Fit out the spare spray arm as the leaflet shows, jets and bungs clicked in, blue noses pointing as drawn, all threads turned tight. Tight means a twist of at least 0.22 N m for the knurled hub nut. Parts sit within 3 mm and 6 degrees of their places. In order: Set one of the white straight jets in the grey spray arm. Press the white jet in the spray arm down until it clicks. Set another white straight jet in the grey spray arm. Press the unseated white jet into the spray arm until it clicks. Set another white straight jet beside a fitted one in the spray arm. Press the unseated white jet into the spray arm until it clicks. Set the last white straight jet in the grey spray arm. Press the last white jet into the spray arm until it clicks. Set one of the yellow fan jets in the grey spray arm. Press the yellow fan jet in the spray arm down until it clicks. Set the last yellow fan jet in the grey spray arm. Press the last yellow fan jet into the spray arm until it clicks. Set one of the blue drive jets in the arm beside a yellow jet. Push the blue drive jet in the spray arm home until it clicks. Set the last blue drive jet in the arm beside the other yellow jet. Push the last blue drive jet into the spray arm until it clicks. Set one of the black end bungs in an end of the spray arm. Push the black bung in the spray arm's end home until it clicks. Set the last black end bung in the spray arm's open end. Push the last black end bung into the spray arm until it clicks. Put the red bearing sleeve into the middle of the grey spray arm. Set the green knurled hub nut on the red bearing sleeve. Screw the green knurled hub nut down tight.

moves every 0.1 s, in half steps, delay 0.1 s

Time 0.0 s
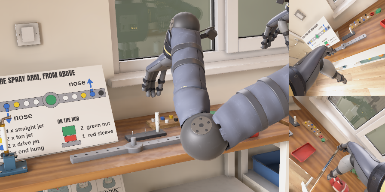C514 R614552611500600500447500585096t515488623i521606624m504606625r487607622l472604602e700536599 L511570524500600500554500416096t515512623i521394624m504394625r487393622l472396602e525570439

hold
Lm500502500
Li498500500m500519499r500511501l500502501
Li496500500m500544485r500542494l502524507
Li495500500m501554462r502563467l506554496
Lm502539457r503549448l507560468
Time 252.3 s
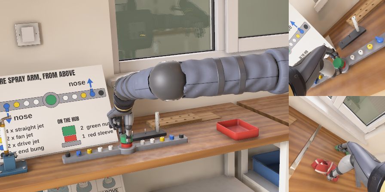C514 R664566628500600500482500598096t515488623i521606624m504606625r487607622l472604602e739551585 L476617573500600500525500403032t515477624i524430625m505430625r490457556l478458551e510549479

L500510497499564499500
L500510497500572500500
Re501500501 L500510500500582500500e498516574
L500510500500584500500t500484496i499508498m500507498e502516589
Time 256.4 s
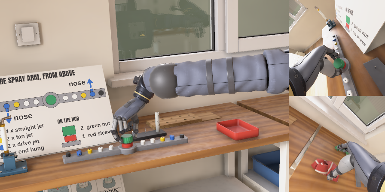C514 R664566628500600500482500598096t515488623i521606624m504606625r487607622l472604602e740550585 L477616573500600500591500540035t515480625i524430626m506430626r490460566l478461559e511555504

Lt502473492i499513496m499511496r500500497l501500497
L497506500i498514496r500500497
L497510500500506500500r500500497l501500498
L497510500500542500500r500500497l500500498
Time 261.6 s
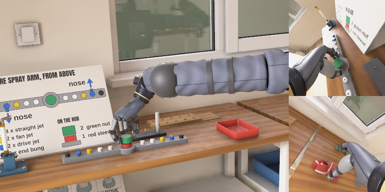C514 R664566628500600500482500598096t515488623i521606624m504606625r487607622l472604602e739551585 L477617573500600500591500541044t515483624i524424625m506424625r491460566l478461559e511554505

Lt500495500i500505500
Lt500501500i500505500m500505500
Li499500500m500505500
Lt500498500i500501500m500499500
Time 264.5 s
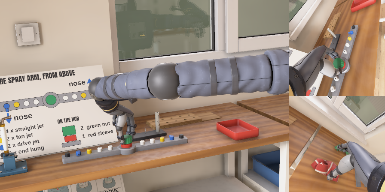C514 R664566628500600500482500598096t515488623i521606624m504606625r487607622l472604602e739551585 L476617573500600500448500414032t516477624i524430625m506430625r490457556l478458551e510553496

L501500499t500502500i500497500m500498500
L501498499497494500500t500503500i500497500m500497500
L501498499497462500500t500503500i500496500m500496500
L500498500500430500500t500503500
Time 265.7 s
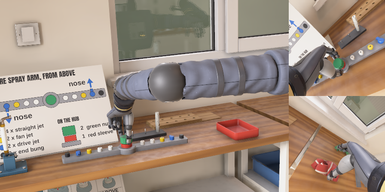C514 R664566628500600500482500598096t515488623i521606624m504606625r487607622l472604602e739551585 L476617573500600499535499407044t516483624i524424625m506424625r490459564l479461558e510550478

L500500500500438500500r500500501l500500501
L500500500501432501500
L499498501501422501500
L499498501500412500500
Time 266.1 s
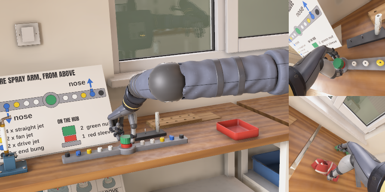C514 R664566628500600500482500598096t515488623i521606624m504606625r487607622l472604602e739551585 L477617573501600499573499432044t516483624i524424625m506424625r490460566l479461559e510550479

L499500501499406501500
L500502500499404501500e498510579
L500500500499402501500
L500498500500408500500
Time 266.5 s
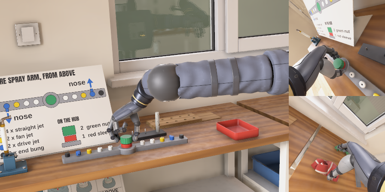C514 R664566628500600500482500598096t515488623i521606624m504606625r487607622l472604602e739551585 L476617573500600500600500494044t516483624i524424625m506424625r490460566l479461560e509553492

L503502500499438499500
L501500499499472499500
hold
hold
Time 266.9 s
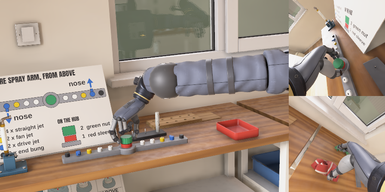C514 R664566628500600500482500598096t515488623i521606624m504606625r487607622l472604602e739551585 L476617573500600500592500540044t516483624i524424625m506424625r490460566l479461560e511554504

L500500500
hold
hold
hold
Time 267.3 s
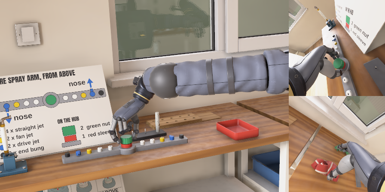C514 R664566628500600500482500598096t515488623i521606624m504606625r487607622l472604602e739551585 L476617573500600500591500540044t516483624i524424625m506424625r490460566l479461560e511554504

Lt499496500i499505500m500504500
Lt499495500
Lt500495500i500505500m500504500
Lt500496500i500505500m500504500
Lt500501500i500501500m500504500
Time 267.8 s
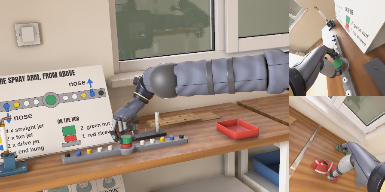C514 R664566628500600500482500598096t515488623i521606624m504606625r487607622l472604602e739551585 L476617573500600500592500540036t515479624i524429626m506428625r490460566l479461560e511554504

Lt500496499i500503499m500501499
Lt501486497i499507498m500504498r500500498l500500498
Lt502477494i499511497m500508497r500500497
L500502500t502475493i499511497m500510497r500500497l501500497
L499506499i498512497m500511497r500500497
L497512500499506501500r500500497l501499497
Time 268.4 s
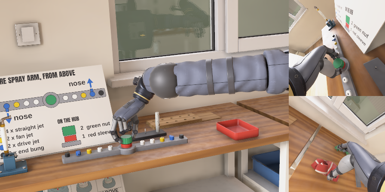C514 R664566628500600500482500598096t515488623i521606624m504606625r487607622l472604602e739551585 L476617573500600500592500540032t515477624i524430625m506430624r490460563l479461557e511554504

L496512498500540500500i498512497r500500497
L496512498500578500500r500500497l500500498
L497512497500596500500r500499497l500500498
L497512497499600499500
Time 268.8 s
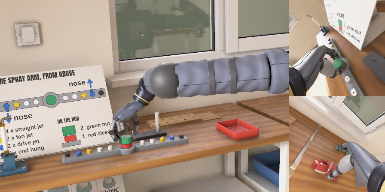C514 R664566628500600500482500598096t515488623i521606624m504606625r487607622l472604602e739551585 L476617573500600500599500512032t514478624i523431625m506430624r490460560l479460554e510554497

L499512499499598499500
L499512499499594499500m499509497r499499498l500499498
L499512499500586500500
L497512497500576500500
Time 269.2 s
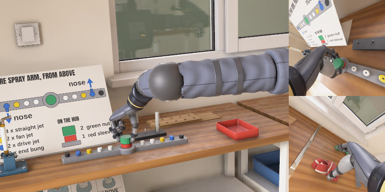C514 R664566628500600500482500598096t515488623i521606624m504606625r487607622l472604602e739551585 L476617573500600499582499443032t515478624i524431625m506431624r490459557l479460552e510550482

L497512497500566500500r500498499l500499499
L497512497500560500500
L497512497499556499500
L496512498499554499500
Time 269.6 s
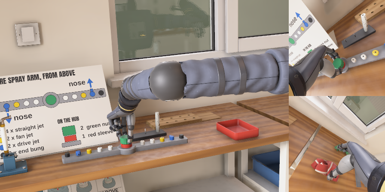C514 R664566628500600500482500598096t515488623i521606624m504606625r487607622l472604602e739551585 L476617573500600500544500410032t516477624i524431625m506431624r490457556l478458551e510549478

L497512500500556500500
L499512499500558500500
L497512497499564499500
L496512498499572499500
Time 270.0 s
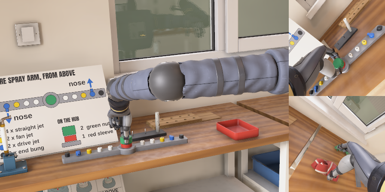C514 R664566628500600500482500598096t515488623i521606624m504606625r487607622l472604602e739551585 L476617573500600500504500400032t516477624i524430625m506431624r490457556l478458550e510550481

L497512500500582500500e497516575
L499512499500584500500t499482496i499510498m500507498e502514589
L499508499500556500500t500494499i500503499m500503499
L500504500t500501500i500499500m500499500
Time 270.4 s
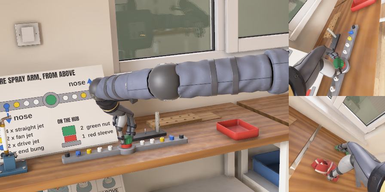C514 R664566628500600500482500598096t515488623i521606624m504606625r487607622l472604602e739551585 L476617573500600500449500414032t516477624i524430625m506430624r490457556l478458550e510553495

L500500500t500502500i500498500m500498500
L500498500497494500500t500503500i500497500m500497500
L500498500499462501500t500503500i500497500m500497500
L501500499500428500500
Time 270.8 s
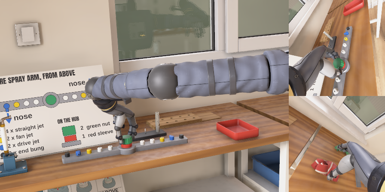C514 R664566628500600500482500598096t515488623i521606624m504606625r487607622l472604602e739551585 L476617573500600499443499418037t516480624i524427625m505428624r490457556l478458550e510554498

L502500496500420500500i500498500r500501502l500501501
L501498499501426501500m500499500r500502504l500501503
L501498501501434501500t499501500r500503505l501502506
L501500501501440499500i500499500m501498500r500501506l500501504
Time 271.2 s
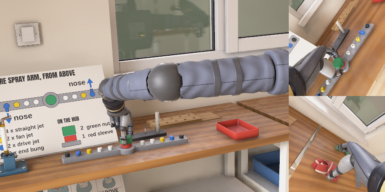C514 R664566628500600500482500598096t515488623i521606624m504606625r487607622l472604602e739551585 L476617573500600499494499400042t516482624i524425625m506425624r490458558l478459552e510551483

L500500500500444500500m501499500l500500502
L499500499500446500500m501499501r500499503l500500502
L500500500500446500500r500500502
L501500501500444500500
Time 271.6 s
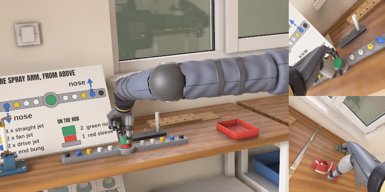C514 R664566628500600500482500598096t515488623i521606624m504606625r487607622l472604602e739551585 L476617573500600499536499407044t515483624i524424625m507424625r490459564l478460556e510550478

L500500500500440500500r500501501l501500502
L500500500500434500500r500501501
L499498501501422501500
L499498501500412503500r500500501l500501501
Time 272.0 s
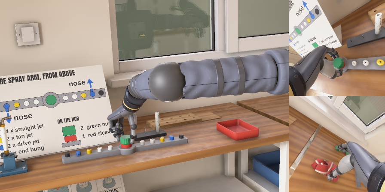C514 R664566628500600500482500598096t515488623i521606624m504606625r487607622l472604602e739551585 L477617573501600499573499432044t515483624i524424625m507423625r490460565l479460559e510550479

L499500501499406501500
L499500501500402500500e498510579
L500500500500402500500
L500498500499408501500
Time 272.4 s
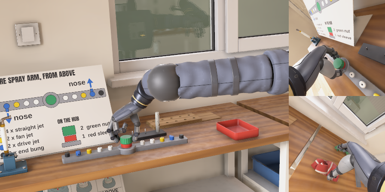C514 R664566628500600500482500598096t515488623i521606624m504606625r487607622l472604602e739551585 L476617573500600500600500494044t515483624i524424625m507423625r490460566l478461560e509553492

L503502500497438500500
L503500500499472499500
hold
hold
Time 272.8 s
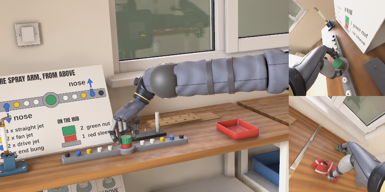C514 R664566628500600500482500598096t515488623i521606624m504606625r487607622l472604602e739551585 L476617573500600499592500540044t515483624i524424625m507423625r490460566l478461560e511554504

hold
hold
L499502499
Lt500496500i500504500m500504500
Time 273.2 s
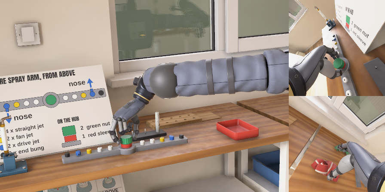C514 R664566628500600500482500598096t515488623i521606624m504606625r487607622l472604602e739551585 L476617573500600499591500540044t515483624i524424625m507423625r490460566l478461560e511554505

Lm500505500
Lt500496500i500504500m500505500
Lt500502500i500504500m500505500
Li500504500m500505500
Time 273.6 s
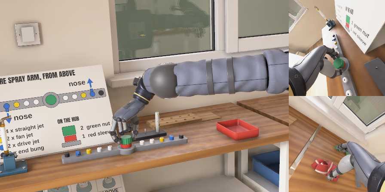C514 R664566628500600500482500598096t515488623i521606624m504606625r487607622l472604602e739551585 L476617573500600499591500540037t515480624i524428625m507428625r490460566l478461560e511554504

Lt500499500i499500500m500501499
Lt501489498i499503499m499504498r500500498l500499499
Lt501480496i499507498m499507497r500500497l501500497
L500500500t501483497r500500497l501499497
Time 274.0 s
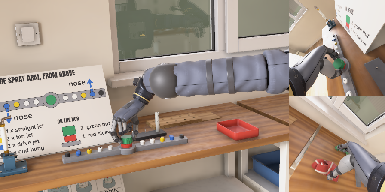C514 R664566628500600500482500598096t515488623i521606624m504606625r487607622l472604602e739551585 L476617573500600499591500540036t515481624i523430625m506430625r490460566l478461560e511554504

L499506499t501483497m500508498r500500497
L497510500501506499500i499508499m500509498r500500497l501500498
L497510500501540499500t502481496i499508498m500509497r500500497l500500498
L497510500500578500500t502479495i499510498m500510497r500500497l500500498
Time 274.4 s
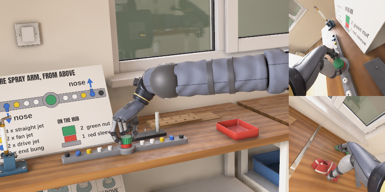C514 R664566628500600500482500598096t515488623i521606624m504606625r487607622l472604602e739551585 L476618573500600500592500539033t515479624i523430625m506431625r490460562l479460556e511555504

L499510499500596500500t502476494i499511497m500511496r500500497l500500498
L499510499500600500500i499510498m500510497l500499498
L499512499500598500500r500499498l500499498
L500510497500596500500l500499498
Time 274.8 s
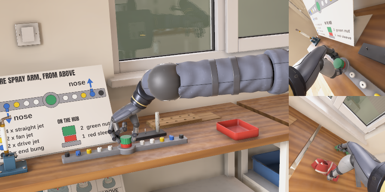C514 R664566628500600500482500598096t515488623i521606624m504606625r487607622l472604602e739551585 L476618573500600500597500475033t516479624i523431625m506432625r490460559l479460553e509552488

L500512497499586499500
L500512497499574499500t500478494i499512497r499499499l500499499
L500510497500566500500
L500512497500560500500
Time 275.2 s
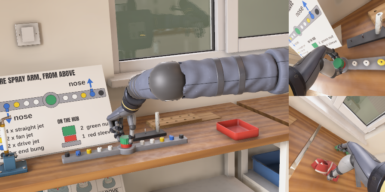C514 R664566628500600500482500598096t515488623i521606624m504606625r487607622l472604602e740551585 L476618573500600500563499422032t516478624i524430625m506431625r490459557l478459551e510549479

L500512497500556500500r500499499
L500512497499554499500
L500510497499556499500
L500512497500558500500
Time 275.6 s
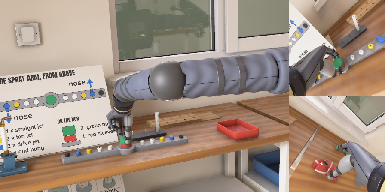C514 R664566628500600500482500598096t515488623i521606624m504606625r487607622l472604602e740551585 L476618573500600500525500403032t515478624i524430625m506431625r490458556l478458551e510550479

L500512497500564500500
L500510497497572500500
L499512499497584500500e498516576
L499510499500586500500t500483496i498509498m500508497r500499500e502514592
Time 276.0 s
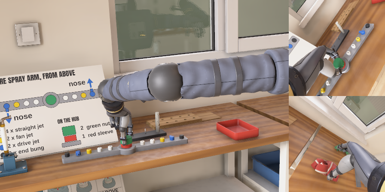C514 R664566628500600500482500598096t515488623i521606624m504606625r487607622l472604602e740551585 L476618573500600500478500402032t515478624i524430625m506431625r490458556l478458551e509552486

L499506499500556500500t500494499i499503499m500503499r500499500
L500502497t500501500i500499500m500499500r500501500
L500500497t500502500i501498500m500498500r500501500
L501498499500494500500t500503500i501497500m500497500
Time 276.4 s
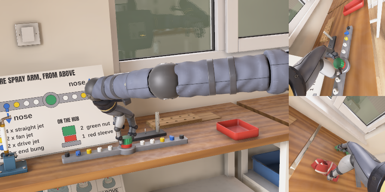C514 R664566628500600500482500598096t515488623i521606624m504606625r487607622l472604602e739551585 L476618573500600500442500419035t516479624i524429625m506430625r490457556l478458551e510554498

L500498500500460500500t500503500i500497500m500497500
L500498500500424500500t500503500
L501498499500414500500t500501500m500497500r500500501l500500501
L501496499500420500500i500499500r500500503l501502503
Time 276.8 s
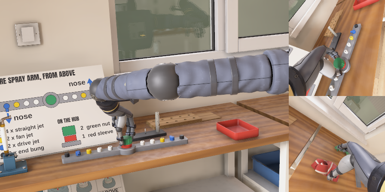C514 R663566628500600500482500598096t515488623i521606624m504606625r487607622l472604602e739551585 L476618573500600499468499405042t515482624i524425625m506426625r490458556l478458551e509552489

L501498501500430500500i500499500r500501503l501503503
L501500501501438499500r500501507l501502506
L501500501501442499500
L501500499500442500500
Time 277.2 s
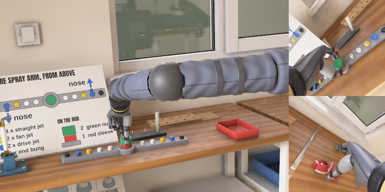C514 R664566628500600500482500598096t515488623i521606624m504606625r487607622l472604602e739551585 L476617573500600500521499402044t515483624i524424625m506424625r490459561l479461555e510550479

L500500500499440501500r500500502l500500502
L499500501500436500500
L499500501500428500500r500501501
L499500499500418500500
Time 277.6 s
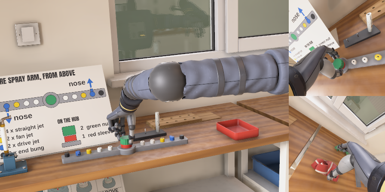C514 R664566628500600500482500598096t515488623i521606624m504606625r487607622l472604602e739551585 L476617573501600500561499421044t515483624i524424625m506424625r490459565l479461559e510550478

L500500500500406500500
L499500501499398501500
Re501500501 L499500501499394501500e499510586
L501500501499400501500
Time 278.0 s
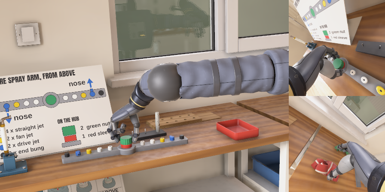C514 R664566628500600500482500598096t515488623i521606624m504606625r487607622l472604602e739551585 L476617573501600500597499478044t515483624i524424625m506424625r490460566l479461559e509552488

L501498501499434501500
L501500499499472499500
L500500497499492499500
L500500497
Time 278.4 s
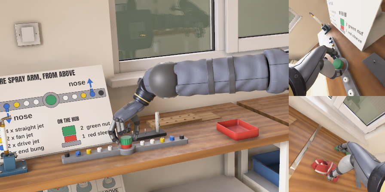C514 R664566628500600500482500598096t515488623i521606624m504606625r487607622l472604602e739551585 L476617573500600500596500527044t515483624i524424625m506424625r490460566l479461559e510553500

hold
hold
L501500499
L500498497t500496500i500504500m500504500
